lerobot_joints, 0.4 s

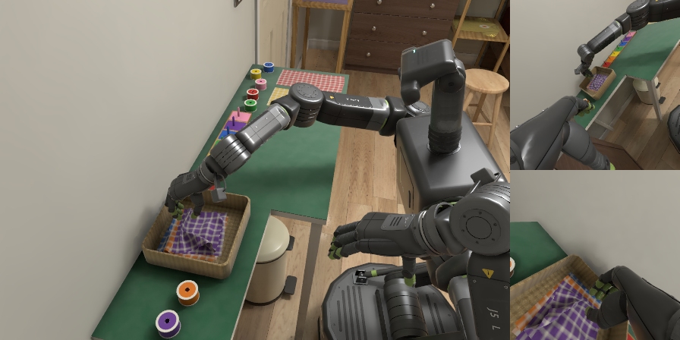R joints 116 -5 -92 57 65 -72 60, 680 105 897, 8 -1 -100, 99 10 8, 21, tips 15 29 125, 21 64 126, 4 65 126, -12 65 122, -28 67 109. L joints 127 84 -43 119 123 -110 21, 286 335 1083, 0 0 -100, -86 52 0, 96, tips 15 12 123, 21 -106 124, 4 -106 125, -13 -107 122, -28 -104 102. Torso joints 132. Base. Camera 446 702 1598, 7 -74 -67, -100 -9 -1
{"right_j1.pos": 115.9, "right_j2.pos": -4.7, "right_j3.pos": -92.0, "right_j4.pos": 56.6, "right_j5.pos": 65.3, "right_j6.pos": -71.9, "right_j7.pos": 60.4, "right_grip.pos": 21, "right_thumb_x.pos": 14.8, "right_thumb_y.pos": 29.0, "right_thumb_z.pos": 124.6, "right_index_x.pos": 21.1, "right_index_y.pos": 64.4, "right_index_z.pos": 125.5, "right_middle_x.pos": 3.8, "right_middle_y.pos": 64.9, "right_middle_z.pos": 125.8, "right_ring_x.pos": -12.1, "right_ring_y.pos": 64.5, "right_ring_z.pos": 121.7, "right_little_x.pos": -27.9, "right_little_y.pos": 66.5, "right_little_z.pos": 109.3, "left_j1.pos": 126.9, "left_j2.pos": 83.8, "left_j3.pos": -43.4, "left_j4.pos": 118.6, "left_j5.pos": 123.3, "left_j6.pos": -109.7, "left_j7.pos": 20.7, "left_grip.pos": 100, "left_thumb_x.pos": 15.1, "left_thumb_y.pos": 12.0, "left_thumb_z.pos": 123.1, "left_index_x.pos": 21.1, "left_index_y.pos": -105.7, "left_index_z.pos": 124.2, "left_middle_x.pos": 4.0, "left_middle_y.pos": -106.2, "left_middle_z.pos": 125.3, "left_ring_x.pos": -12.5, "left_ring_y.pos": -106.9, "left_ring_z.pos": 121.5, "left_little_x.pos": -28.1, "left_little_y.pos": -104.4, "left_little_z.pos": 102.2, "t1.pos": 132.4, "forward.pos": 0.0, "left.pos": 0.0, "turn_left.pos": 0.0}

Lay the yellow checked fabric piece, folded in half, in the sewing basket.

{"right_j1.pos": 115.8, "right_j2.pos": -3.7, "right_j3.pos": -92.4, "right_j4.pos": 60.5, "right_j5.pos": 68.9, "right_j6.pos": -73.9, "right_j7.pos": 62.2, "right_grip.pos": 22, "right_thumb_x.pos": 14.9, "right_thumb_y.pos": 28.5, "right_thumb_z.pos": 124.5, "right_index_x.pos": 21.1, "right_index_y.pos": 65.2, "right_index_z.pos": 125.0, "right_middle_x.pos": 4.0, "right_middle_y.pos": 65.0, "right_middle_z.pos": 125.8, "right_ring_x.pos": -12.1, "right_ring_y.pos": 64.6, "right_ring_z.pos": 121.7, "right_little_x.pos": -27.8, "right_little_y.pos": 66.6, "right_little_z.pos": 109.3, "left_j1.pos": 127.0, "left_j2.pos": 83.7, "left_j3.pos": -43.4, "left_j4.pos": 118.6, "left_j5.pos": 123.3, "left_j6.pos": -109.7, "left_j7.pos": 20.7, "left_grip.pos": 100, "left_thumb_x.pos": 15.1, "left_thumb_y.pos": 12.0, "left_thumb_z.pos": 123.1, "left_index_x.pos": 21.1, "left_index_y.pos": -105.7, "left_index_z.pos": 124.2, "left_middle_x.pos": 4.0, "left_middle_y.pos": -106.2, "left_middle_z.pos": 125.3, "left_ring_x.pos": -12.5, "left_ring_y.pos": -106.9, "left_ring_z.pos": 121.5, "left_little_x.pos": -28.1, "left_little_y.pos": -104.4, "left_little_z.pos": 102.2, "t1.pos": 132.2, "forward.pos": 0.0, "left.pos": 0.0, "turn_left.pos": 0.0}
